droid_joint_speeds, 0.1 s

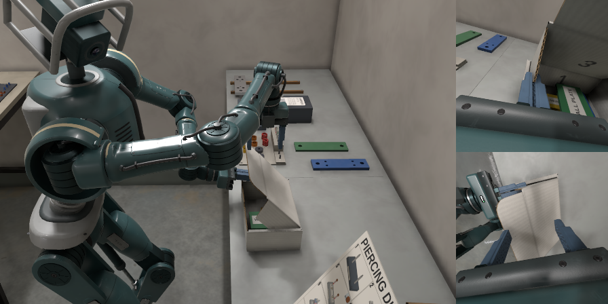R joints 96 2 -85 69 94 -98 -23, 490 44 254, 0 -1 -100, 100 0 0, 76. L joints 48 36 -96 117 -35 -85 100, 476 104 99, 98 0 -19, 1 -100 1, 2. Torso joints 390. Base. Camera 335 -964 889, 4 84 -55, 100 -5 0

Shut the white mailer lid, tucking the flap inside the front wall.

[-0.15, 0.03, -0.06, 0.14, -0.10, 0.12, 0.09, 0.31, 0.00, 0.00, 0.00, 0.00, 0.00, 0.00, 0.00, 1.00, 0.000, 0.000, 0.000, 0.00]
